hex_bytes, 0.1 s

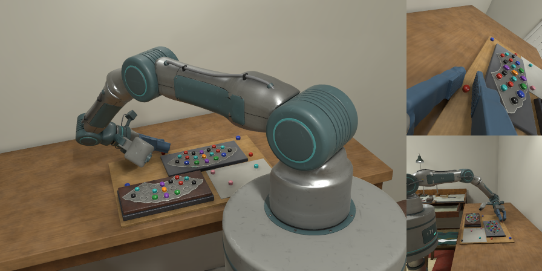R -175 720 1301, 80 49 35, 48 -17 -86, 18. Base. Camera 755, -4 47 88, 100 8 0

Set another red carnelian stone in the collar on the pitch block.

7EA800810800800800CDF800800800
